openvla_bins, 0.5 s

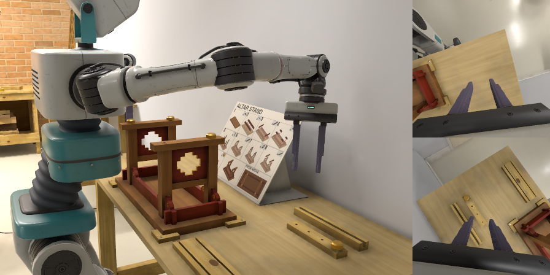R 257 76 1059, -8 100 -1, -96 -7 25, 46. L -315 -47 1682, -1 97 23, -30 -22 93, 49. Base. Camera 494, 1 -97 -22

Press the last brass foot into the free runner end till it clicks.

174 192 80 126 96 122 91 128 128 128 128 128 128 98 128 128 128
